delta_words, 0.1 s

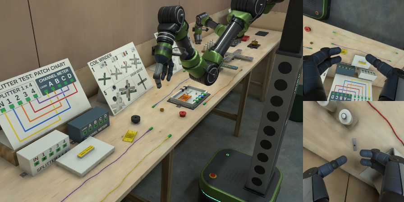R 381 703 2318, 0 100 6, 16 6 -99, 27, tips 0 -23 130, 12 22 131, -12 22 131. L 47 443 967, 0 100 0, -35 0 -94, 54, tips 0 36 134, 12 -35 135, -12 -35 136. Base. Camera 785, 1 47 88, 100 -2 0

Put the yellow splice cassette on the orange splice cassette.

R down 5 near 1 tipaway 1 close 3t500502499i500499500m500499500 L right 0
